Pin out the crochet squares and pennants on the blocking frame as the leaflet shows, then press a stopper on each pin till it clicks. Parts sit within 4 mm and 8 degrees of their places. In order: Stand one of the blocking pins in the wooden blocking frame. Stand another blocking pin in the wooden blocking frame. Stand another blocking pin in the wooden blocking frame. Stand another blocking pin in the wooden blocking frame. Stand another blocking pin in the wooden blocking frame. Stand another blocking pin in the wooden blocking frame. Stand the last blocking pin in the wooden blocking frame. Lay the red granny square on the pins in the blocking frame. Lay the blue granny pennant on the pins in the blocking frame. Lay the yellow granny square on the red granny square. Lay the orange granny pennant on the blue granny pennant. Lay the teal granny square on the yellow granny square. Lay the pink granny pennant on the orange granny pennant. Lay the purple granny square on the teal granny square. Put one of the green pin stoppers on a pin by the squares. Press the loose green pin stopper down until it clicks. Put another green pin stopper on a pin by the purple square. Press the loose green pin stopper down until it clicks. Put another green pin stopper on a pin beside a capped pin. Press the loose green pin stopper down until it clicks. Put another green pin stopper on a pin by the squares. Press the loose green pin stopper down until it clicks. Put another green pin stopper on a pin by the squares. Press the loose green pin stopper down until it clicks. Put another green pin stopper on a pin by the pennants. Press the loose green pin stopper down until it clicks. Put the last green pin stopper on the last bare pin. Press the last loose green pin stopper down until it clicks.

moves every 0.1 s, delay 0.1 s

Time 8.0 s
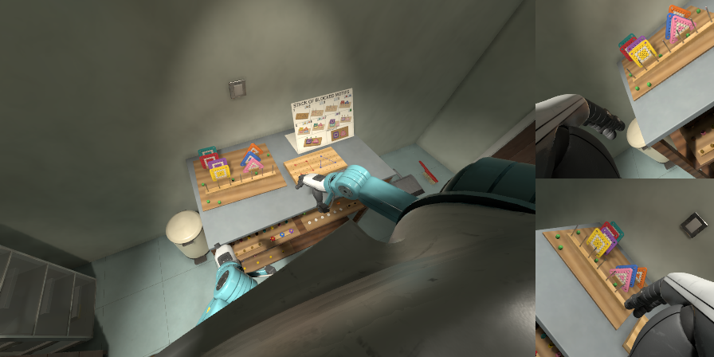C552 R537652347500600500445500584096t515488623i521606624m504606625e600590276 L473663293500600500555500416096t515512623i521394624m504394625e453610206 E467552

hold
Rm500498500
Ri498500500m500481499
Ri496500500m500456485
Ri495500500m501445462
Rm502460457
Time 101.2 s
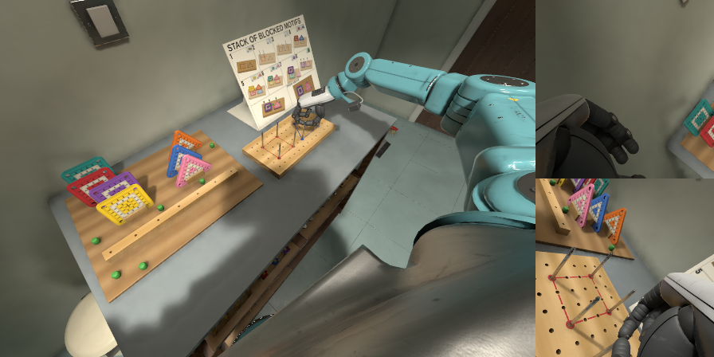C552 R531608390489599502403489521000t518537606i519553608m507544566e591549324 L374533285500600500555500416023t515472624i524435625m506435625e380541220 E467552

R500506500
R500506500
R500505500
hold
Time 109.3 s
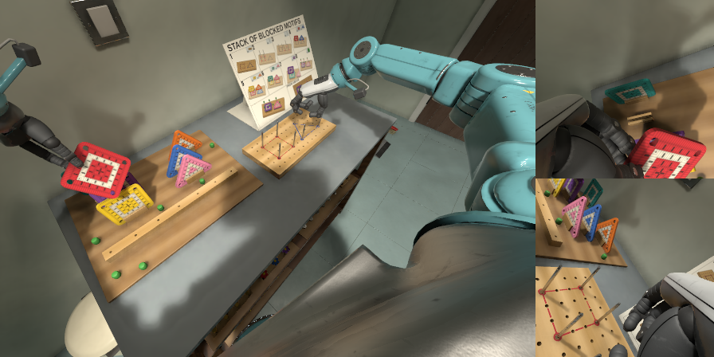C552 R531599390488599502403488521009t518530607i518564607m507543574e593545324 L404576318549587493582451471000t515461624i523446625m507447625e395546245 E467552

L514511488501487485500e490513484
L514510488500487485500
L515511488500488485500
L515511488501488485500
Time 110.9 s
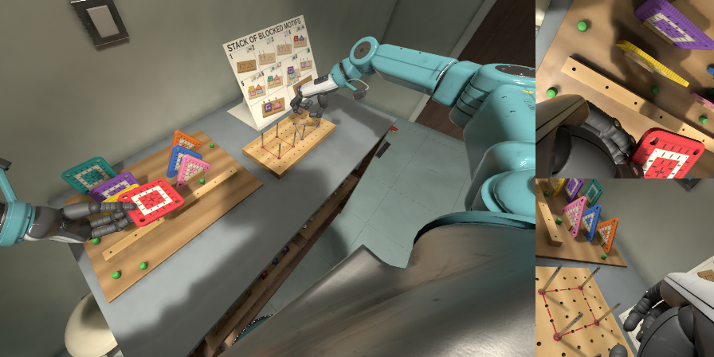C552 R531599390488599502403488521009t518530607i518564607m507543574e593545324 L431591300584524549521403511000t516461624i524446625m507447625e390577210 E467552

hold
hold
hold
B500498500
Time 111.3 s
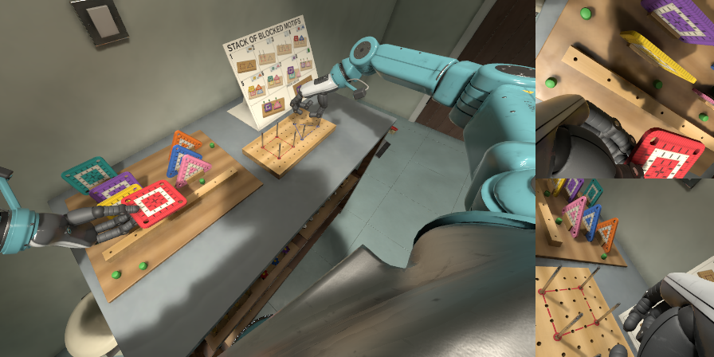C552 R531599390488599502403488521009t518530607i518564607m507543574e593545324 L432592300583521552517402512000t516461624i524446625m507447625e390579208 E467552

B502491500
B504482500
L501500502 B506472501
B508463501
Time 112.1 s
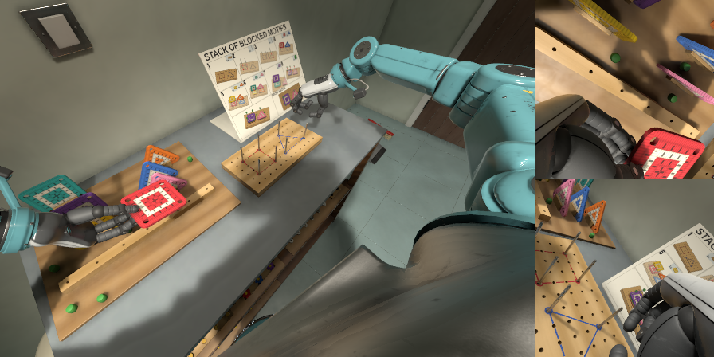C552 R531599390488599502403488521009t518530607i518564607m507543574e590545322 L432592300583521552517402512000t516461624i524446625m507447625e388579206 E467552

B514436501
B515435501
Lt502483493i498506498 B515434501
B514436501
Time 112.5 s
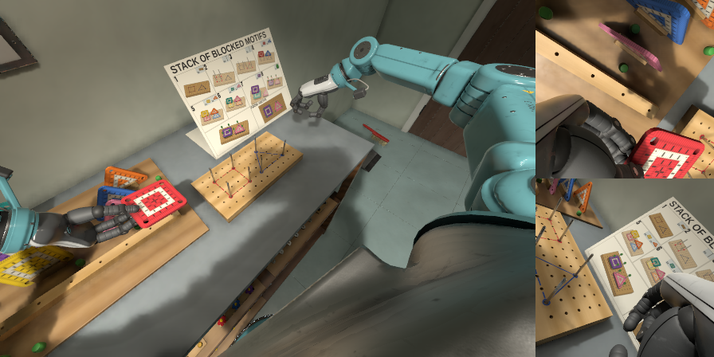C552 R531599390488599502403488521009t518530607i518564607m507543574e590545322 L432592300583521552517402512000t516461624i524446625m507447625e388579206 E467552

B513439501
B513443501
Lt500484493i499509497 B512448501
B510455501
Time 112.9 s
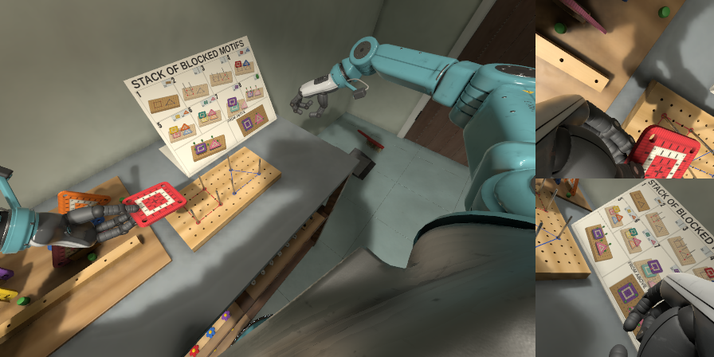C552 R530599390488599502403488521009t518530607i518564607m507543574e590545322 L432592300583521552517402512000t517461624i524445625m507447624e388579206 E467552

B508463501
B506472500
Li498507497 B504481500
B502490500
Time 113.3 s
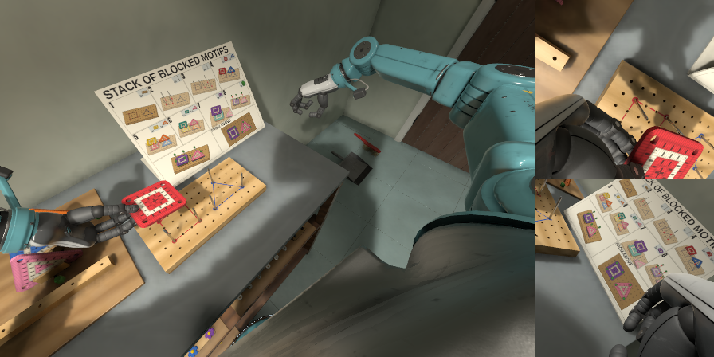C552 R530599390488599502403488521009t518530607i518564607m507543574e592545323 L432592300583521552517402512000t516461623i525446625m507447624e389579208 E467552

hold
L499500499501500500500
hold
hold
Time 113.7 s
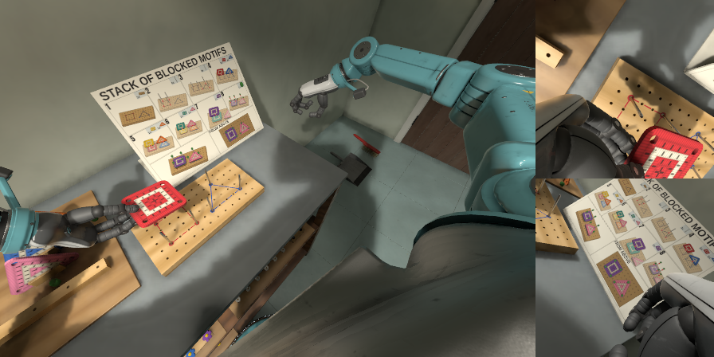C552 R531599390488599502403488521009t518530607i518564607m507543574e593545324 L432592300583520552517402511000t516461623i525446625m507447624e391579209 E467552

hold
E510501
E534502
E567504
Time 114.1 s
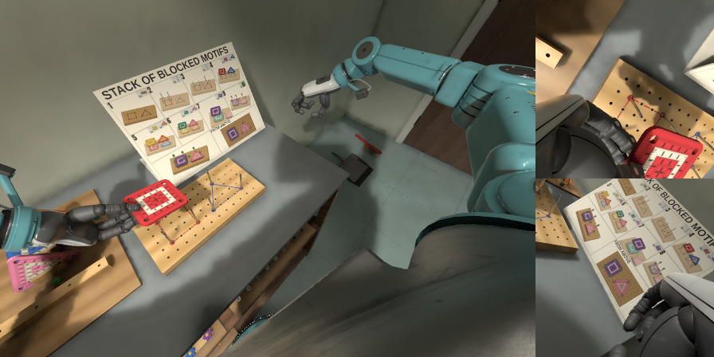C553 R534599389488599502404488524009t518530607i518564607m507543574e595545322 L433592301584520550517402511000t516461623i525446625m507447624e390579211 E468552

E599505
E620507
E626507
E615507
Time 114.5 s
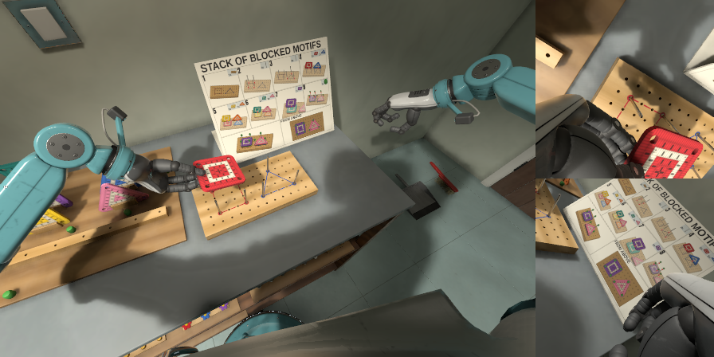C554 R596598362490599507422488561009t518530607i518564607m507543574e624544276 L468592323597521511520402503000t516461623i525446625m507447624e392578258 E492554

E589505
E553503
hold
hold
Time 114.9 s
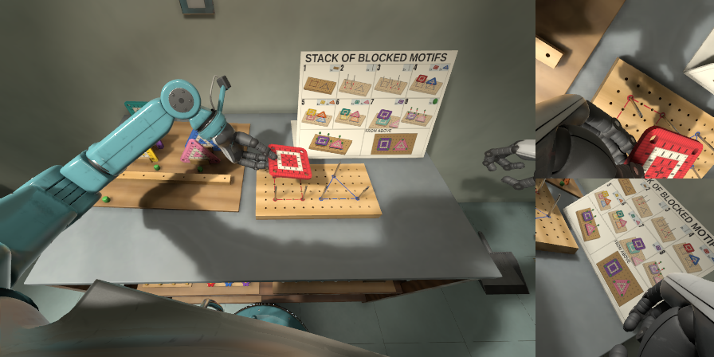C555 R637598319493599510449488585009t518530607i518564607m507543574e632544229 L504591328595521475520402495000t516461623i525446625m507447624e409578295 E513555

hold
hold
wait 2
L503506499
L505511498500501500500
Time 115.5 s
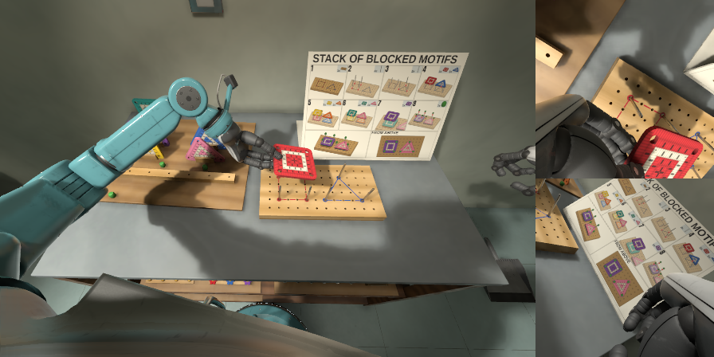C555 R638598317493599510450488586009t518530607i518564607m507543574e632544227 L505591328594521474520402495000t516461623i525446625m507447624e410578297 E514555

L504513498
L502512498
L501508499501500500500
hold
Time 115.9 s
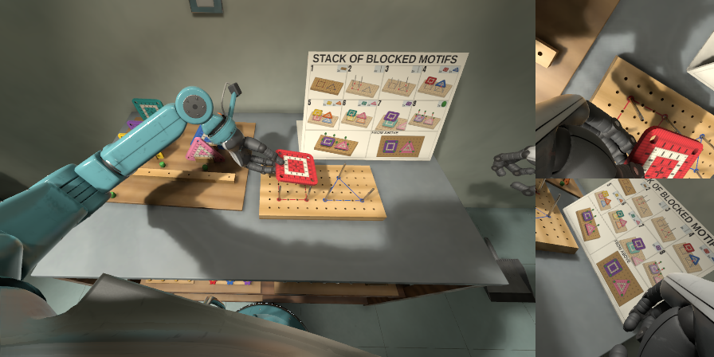C555 R638598317493599510450488586009t518530607i518564607m507543574e632544227 L507596328594520473520402495000t516461623i525446625m507447624e411580296 E514555

hold
hold
L500501500502500500500
L500503500503501500500
L500504500504501500500
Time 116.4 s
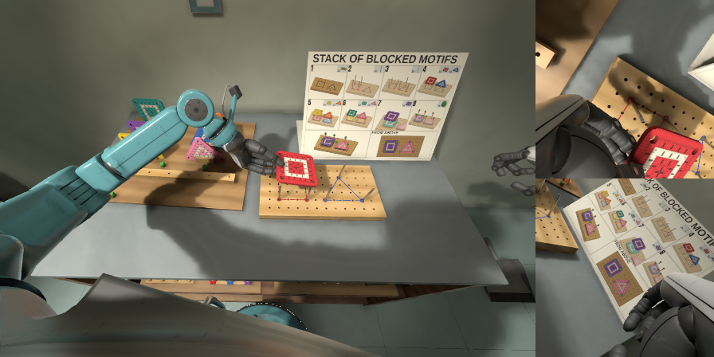C555 R638598317493599510450488586009t518530607i518564607m507543574e632544227 L507597328594521473520402493000t516461623i525446625m507447624e411580295 E514555

L500504500505501500500
L501503500505501500500
L501504500504501500500
L500507500
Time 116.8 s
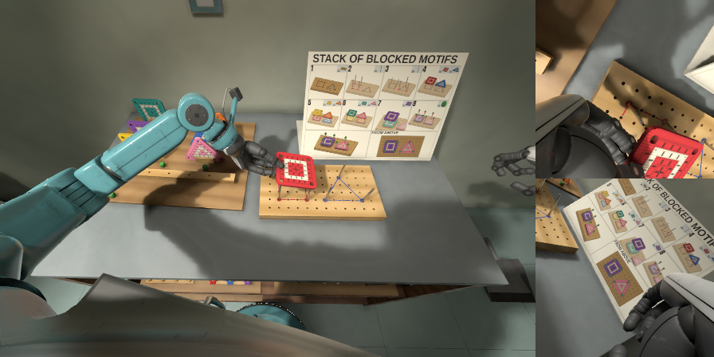C555 R638598317493599510450488586009t518530607i518564607m507543574e632544227 L507599328594523473520403486000t516461623i525446625m507447624e410581295 E514555

L500511500
L500514500
L500516500
L499514500
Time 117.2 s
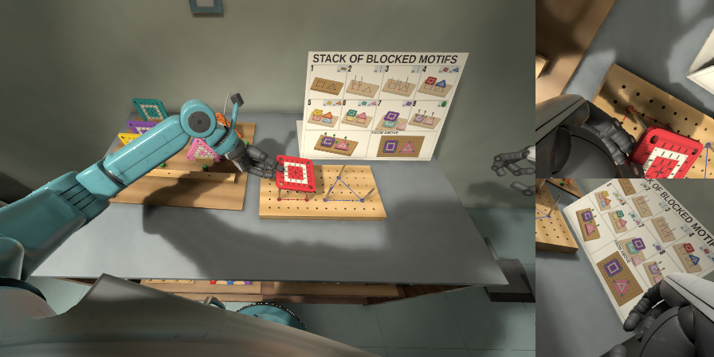C555 R638598317493599510450488586009t518530607i518564607m507543574e632544227 L507603328593523473520403484000t516461623i525446625m507447624e410582293 E514555

L499509500
L499505500
L500502500
hold
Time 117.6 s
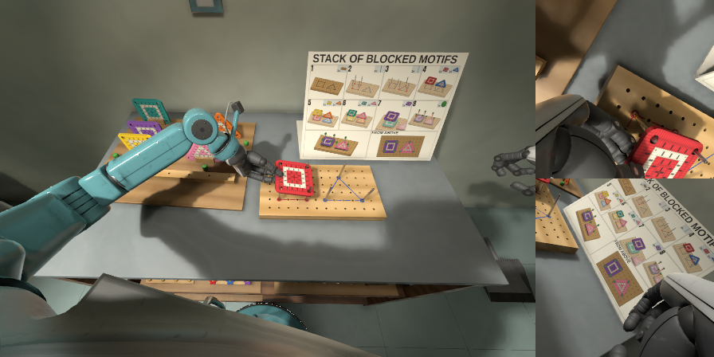C555 R638598317493599510450488586009t518530607i518564607m507543574e632544227 L507607328593523473520403484000t516461623i525446625m507447624e410583292 E514555

Li498506498m498510495
L500500500
L501503500501500501500
L501507500502500503500
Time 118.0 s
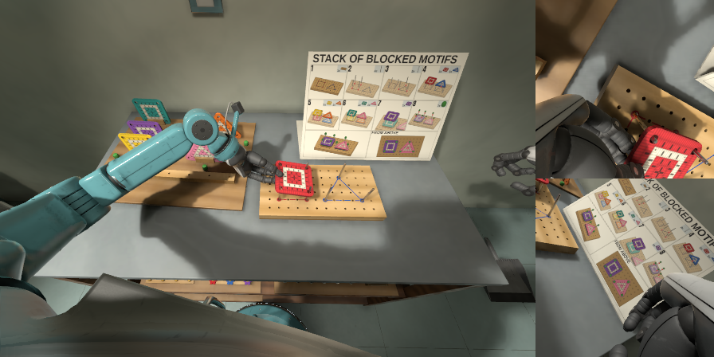C555 R638598317493599510450488586009t518530607i518564607m507543574e632544227 L507607328593523473520403484000t516461623i524445626m507447624e410583292 E514555

L501508500502500503500
L501508500501500503500
hold
hold
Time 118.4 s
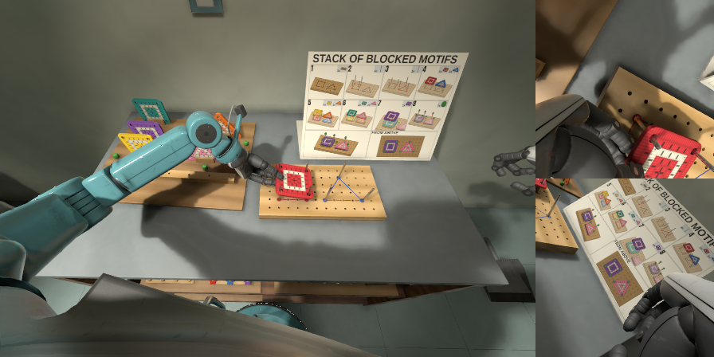C555 R638598317493599510450488586009t518530607i518564607m507543574e632544227 L507610328592528474523404482000t516461623i524445626m507447624e411584292 E514555

hold
Lt500492497i499504499m499505498
Lt499500500i500501500m500501500
Lt500501500i500499500m500499500
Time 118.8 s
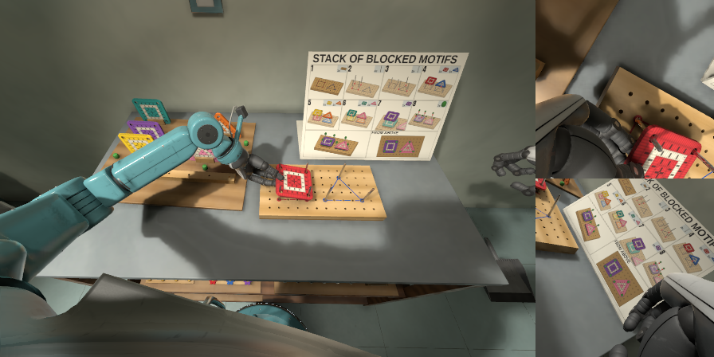C555 R638598317493599510450488586009t518530607i518564607m507543574e632544227 L507611328592528474524405482000t516461623i524445626m506447625e411584292 E514555

Lt500501500i500498500m500498500
Lt500501500i500497500
Lt500502500i500497500m500497500
Lt500503500i500496500m500497500
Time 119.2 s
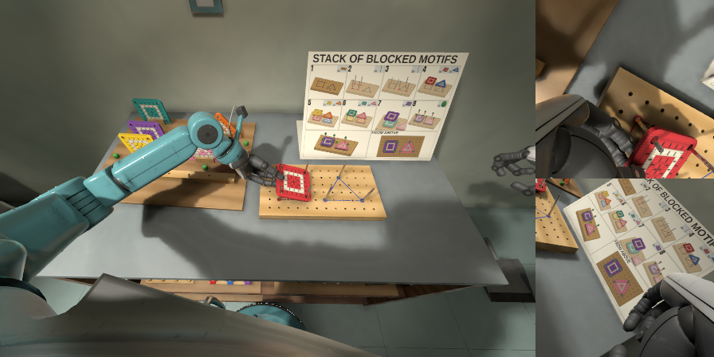C555 R638598317493599510450488586009t518530607i518564607m507543574e632544227 L507611328592528474524405482005t516464624i524443626m506445625e411584292 E514555

Lm500496500
Lt500501500m500496500
hold
hold
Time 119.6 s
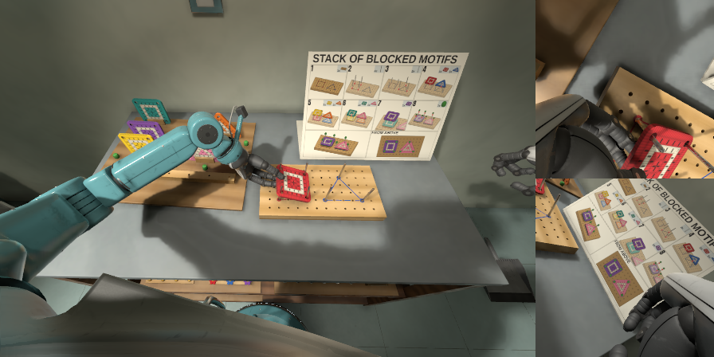C555 R638598317493599510450488586009t518530607i518564607m507543574e632544227 L507611328592528474524405482011t516466624i524439626m506441625e411584292 E514555

hold
L493500502t499505500i500496499m500495500
L486499504
L484494504i500497500
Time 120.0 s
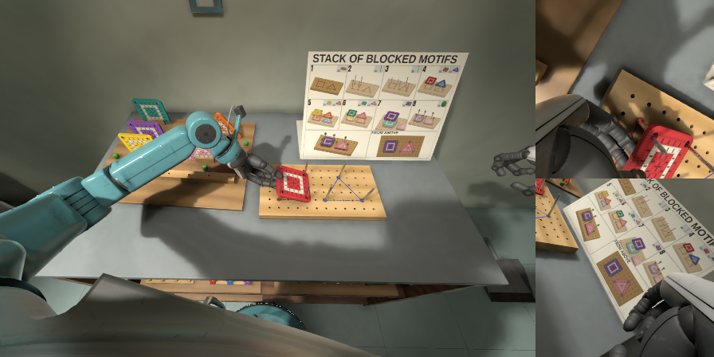C555 R638598317493599510450488586009t518530607i518564607m507543574e632544227 L505611328592528474524405482017t516468624i524437625m507437625e410583292 E514555

L486485503
L490470504501501500500
L492460505503502501500t500501501
L485467511509504502500
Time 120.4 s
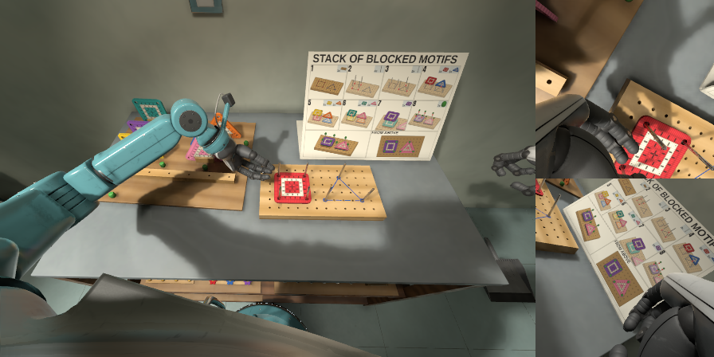C555 R638598317493599510450488586009t518530607i518564607m507543574e632544227 L500602330592529473524405481021t515471624i524435626m507435625e406580292 E514555

L476482516515507502500
L471492519517509503500
L471494520518509503500
L471495520518508503500
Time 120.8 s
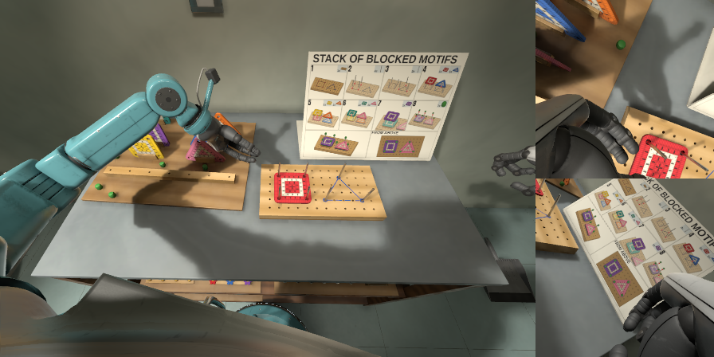C555 R638598317493599510450488586009t518530607i518564607m507543574e632544227 L490595337588538471525412459022t515472625i524435626m507435625e401574294 E514555

L471495520518508503500
L471496520517508503500
L471496520517508503500
L471495519518508503500
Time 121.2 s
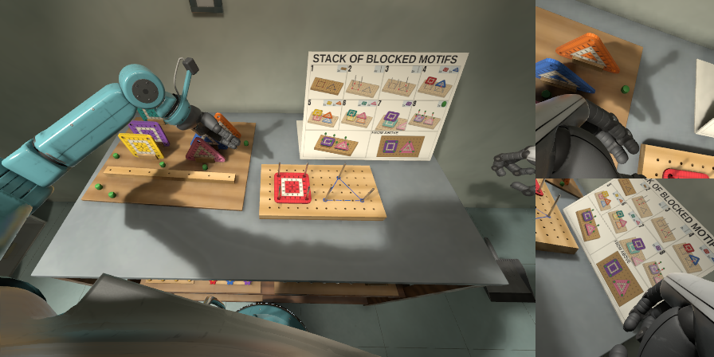C555 R638598317493599510450488586009t518530607i518564607m507543574e632544227 L478593345583549472521427435022t515472625i524435626m507435625e394569291 E514555

L471495519518509503500
L471495519518509503500
L471496519517508503500
L471496519518508503500
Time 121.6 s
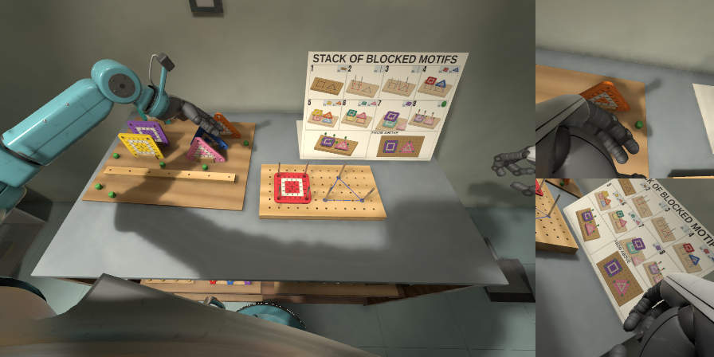C555 R638598317493599510450488586009t518530607i518564607m507543574e632544227 L465591354577559476515448416022t515472625i524435626m507435625e388565287 E514555

L471496519518508503500
L471496518518508503500e489491491
L471496518518508503500e491491493
L471496518517508503500
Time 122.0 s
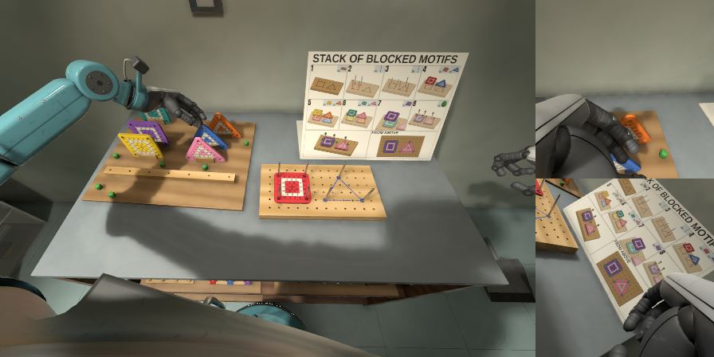C555 R638598317493599510450488586009t518530607i518564607m507543574e632544227 L452590362572568484505472404022t515472625i524435626m507435625e383562283 E514555

L471499518517508503500
L474512517516507503500
L479524514513506502500
L488528508508504501500
